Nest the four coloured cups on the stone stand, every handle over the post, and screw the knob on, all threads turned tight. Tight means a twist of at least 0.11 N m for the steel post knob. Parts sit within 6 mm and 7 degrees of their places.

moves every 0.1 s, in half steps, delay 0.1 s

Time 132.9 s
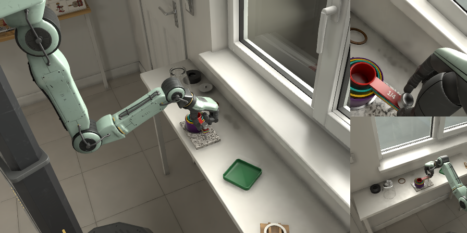C539 R503741530500600500589500545016t513531649i528579650m509553584r487550575e399707487

Rt492509500i508492500
Rt500509500i500492499
Rt506509499i495491498
Rt507508499i494491498
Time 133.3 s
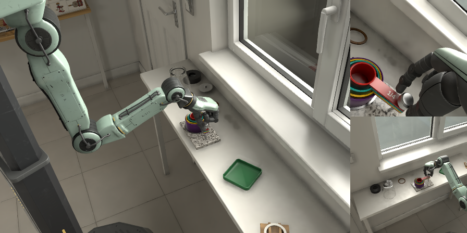C539 R503741530500600500589500545001t502541649i537569650m509553584r487550575e399707487

Rt508505499i496495498
Rt509504500i496495498
Rt509504500i495496498
Rt510504499i494496498
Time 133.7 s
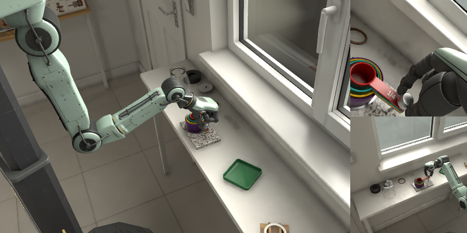C539 R503741530500600500589500545002t505540649i534570650m509553584r487550575e399707487

Rt511504498i493496497
Rt512505498i493495497
Rt512506498i494494497
Rt510508498i495493498
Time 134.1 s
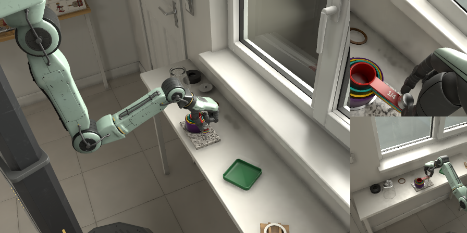C539 R503741530500600500589500545009t513536649i526575650m509553584r487550575e399707487

Rt508508498
Rt503498500i498502500
Rt502496500i500504500
Rt499496500i501504500
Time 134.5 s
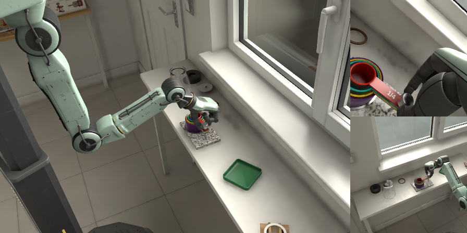C539 R503741530500600500589500545013t519533649i521577650m509553584r487550575e399707487

Rt493499500i507501500
R500502500t487503500i513497500
Rt484508500i514493500
Rt489509500i510492500
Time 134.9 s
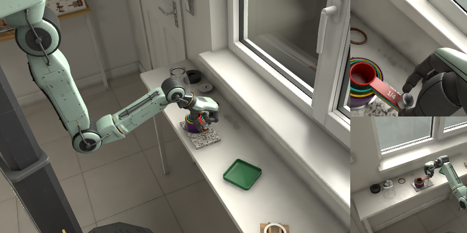C539 R503741530500600500589500545014t509533649i532578650m509553584r487550575e399707487

Rt497509499i503492499
Rt504509499i497491498
Rt507509499i494491498
Rt508505500i495494499
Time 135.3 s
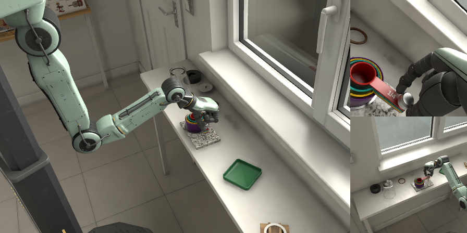C539 R503741530500600500589500545000t503542649i537568650m509553584r487550575e399707487

Rt508504500i496495498
Rt509504500i496496498
Rt510504499i495496498
Rt511504499i493496498
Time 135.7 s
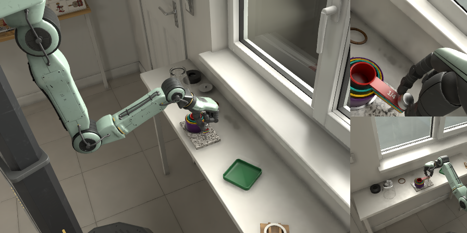C539 R503741530500600500589500545003t506540649i534570650m509553584r487550575e399707487

Rt512505498i493496497
Rt512506498i493495497
Rt510507498i494493498
Rt509508498
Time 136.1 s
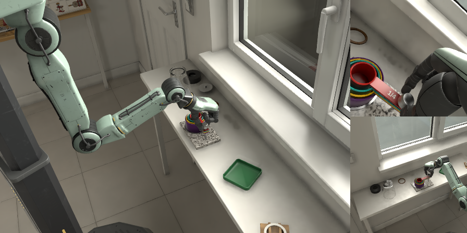C539 R503741530500600500589500545010t515535649i525575650m509553584r487550575e399707487

Rt503500500i497500500
Rt501497499i499503499
Rt499496499i500504499
Rt495498500i504502500
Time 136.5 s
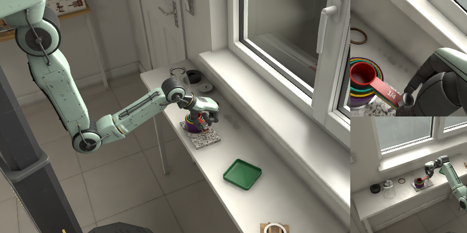C539 R503741530500600500589500545015t520532649i521578650m509553584r487550575e399707487

Rt489502500i511499500
Rt485507500i515494500
Rt486509500i513492500
Rt494508500i506492500
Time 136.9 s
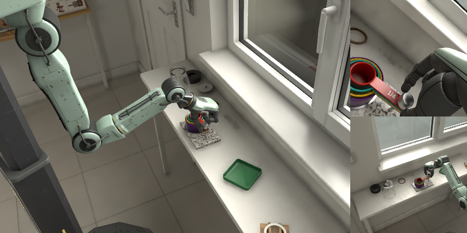C539 R503741530500600500589500545011t506535649i535576650m509553584r487550575e399707487

Rt502509500i499492499
Rt507509499i495491498
Rt508506500i495493499
Rt508505500i496495499
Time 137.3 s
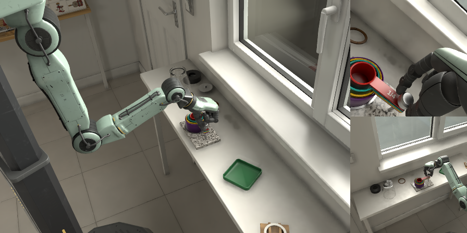C539 R503741530500600500589500545000t503542649i536568650m509553584r487550575e399707487

Rt508504499i495496498
Rt509504499i495496498
Rt510504499i494497498
Rt511505498i494496497
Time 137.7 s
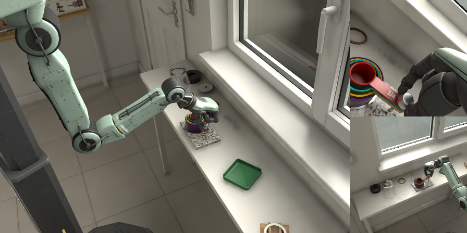C539 R503741530500600500589500545004t507539649i532571650m509553584r487550575e399707487

Rt511506498i493496497
Rt511507498i494494498
Ri495493498
Rt504500500i496501500
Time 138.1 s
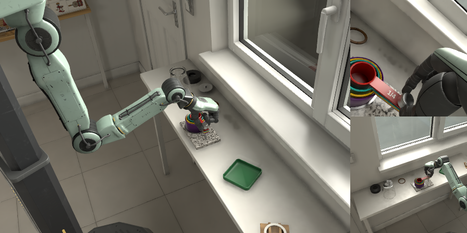C539 R503741530500600500589500545010t516535649i524575650m509553584r487550575e399707487

Rt502497500i498503500
Rt502496500i500505500
Rt499497500i502503500
Rt492499500i508500500
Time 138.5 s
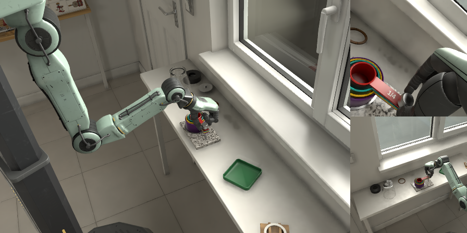C539 R503741530500600500589500545015t519532649i521579650m509553584r487550575e399707487

Rt486504500i514496500
Rt484508500i514492500
Rt490509499i509492499
Rt499509499i502492499
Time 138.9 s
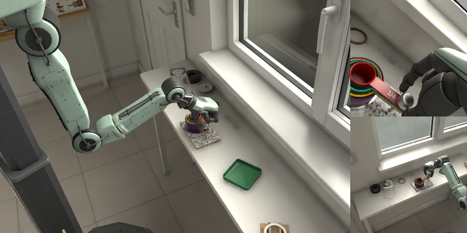C539 R503741530500600500589500545008t503536649i537574650m509553584r487550575e399707487

Rt506509499i496492498
Rt507509499i494491498
Rt508505500i496495499
Ri496496499
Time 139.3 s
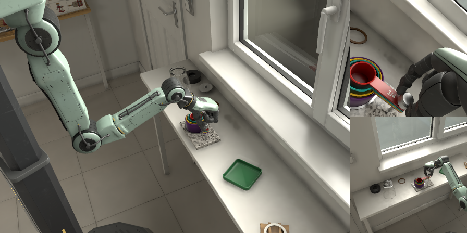C539 R503741530500600500589500545000t504542648i535568650m509553584r487550575e399707487

Rt508504500
Rt508504499i496496498
Rt509505499i496496498
Rt509505499i495496498
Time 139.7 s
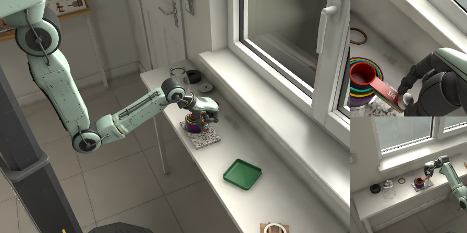C539 R503741530500600500589500545003t506539649i533570650m509553584r487550575e399707487

Rt509505499i495496498
Rt509506499i496495498
Ri497494498
Rt501499500i499502500
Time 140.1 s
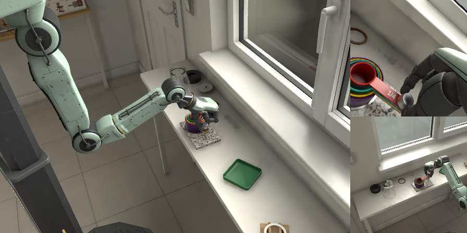C539 R503741530500600500589500545008t512536649i528573650m509553584r487550575e399707487

Rt499496499i501504499
Ri502504499
Rt496499500i504501500
Rt493503500i507498500
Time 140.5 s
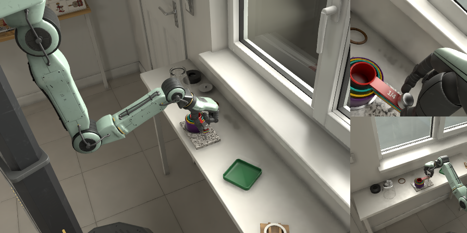C539 R503741530500600500589500545013t511533648i529578649m509553584r487550575e399707487

Rt491506500i508495500
Rt493506500i507494500
Rt498507500i502494500
Rt504508500i497492499
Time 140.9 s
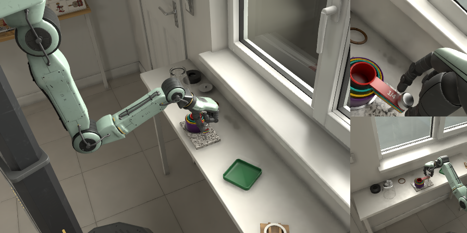C539 R503741530500600500589500545005t501538649i539572650m509553584r487550575e399707487

Rt508509499i494491498
Rt508505500i495494499
hold
Rt507505500i497495498
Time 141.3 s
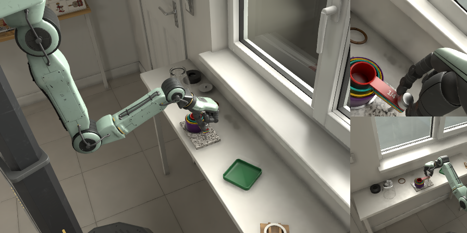C539 R503741530500600500589500545000t504541649i535568650m509553584r487550575e399707487

hold
Ri498495498
hold
Rt507505499i497495498
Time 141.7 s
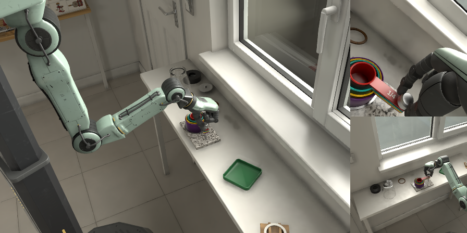C539 R503741530500600500589500545001t505541649i535569650m509553584r487550575e399707487

hold
Ri497495498
Rt505508499i498494498
Rt501504500i500497499
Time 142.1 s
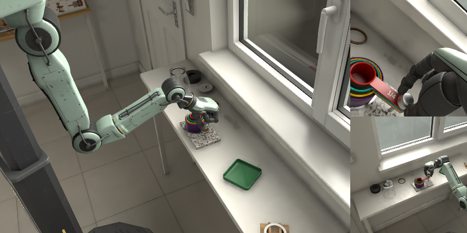C539 R503741530500600500589500545003t506540649i533569650m509553584r487550575e399707487

Rt497500500i503502500
Rt497498500i504504500
Rt500496500i500506500
Rt507493500i493507500
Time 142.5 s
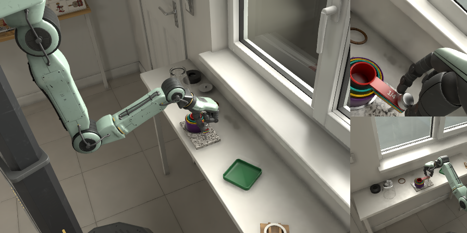C539 R503741530500600500589500545007t503538649i537573650m509553584r487550575e399707487

Rt513493500i488507500
Rt513495500i487504500
Rt498501500i501500500
Rt502500500i497501500m499499504r500499503
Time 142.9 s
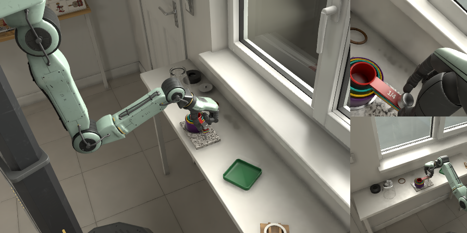C539 R503741530500600500589500545016t515532649i525580650m509553584r487550575e399707487

Rt504499499i496502500m499499506r500499505
Rt506506500i494501500
Ri498497500m500500502
Rt501505500i500495500
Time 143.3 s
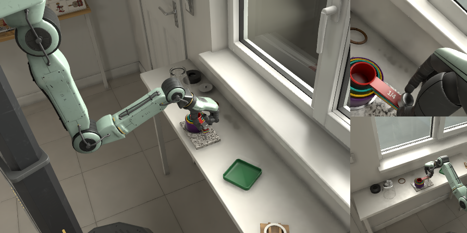C539 R503741530500600500589500545012t519535649i521580650m508552590r487549580e399707487

Rt501500499i500495500
Ri500495500
Rt501506499i500498499r500500499
Rt501510499i501496499m500500497r500500497
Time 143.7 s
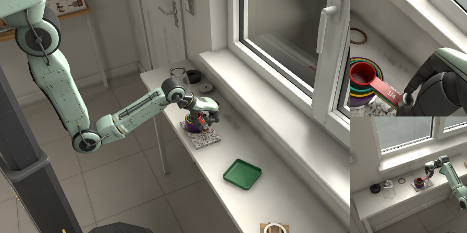C539 R503741530500600500589500545011t519534649i521576650m508552590r487549580e399707487

Rm500500496r500500496
Rt500508498r500500496
Rm500500496r500500497
Rm500500496r500500497
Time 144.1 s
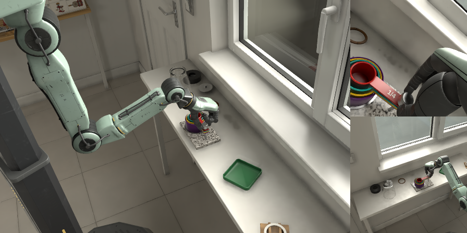C539 R503741530500600500589500545010t519536649i521577650m508553585r487549575e399707487

Rm500500496r500501497
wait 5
Rm500500499r500501499
hold
hold
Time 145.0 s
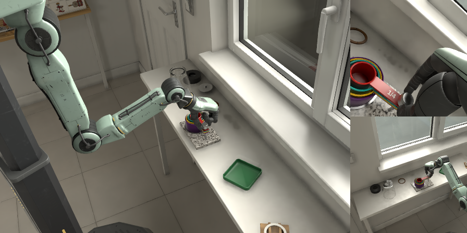C539 R503741530500600500589500545010t519536649i521577650m508553580r487551571e399707487

Rt500503499i500497499m500500502r500499501
Rt500496500i500504500m500500503r500499503
Rt499496500i502505500m500500504r500499504
Rt493498500i506503500m500500503
Rt487503500i512498500m500500503r500500502
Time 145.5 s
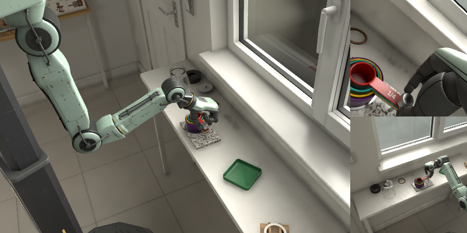C539 R503741530500600500589500545015t517532649i524581650m508552585r487549575e399707487

Rt484508500i514493500r500500502
Rt489509500i511491500m500501502r500500502
Rt496508500i504492500r500500502
Rt503508499i498492499m500500502
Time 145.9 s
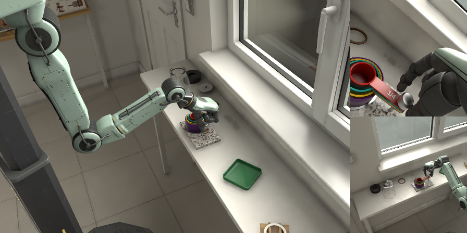C539 R503741530500600500589500545003t501540649i539572650m508553587r487549577e399707487

Rt506508500i495493499r500500501
Rt507505500
Rt507504500i497497499r500500501
Rt508503500i496498499m500500501
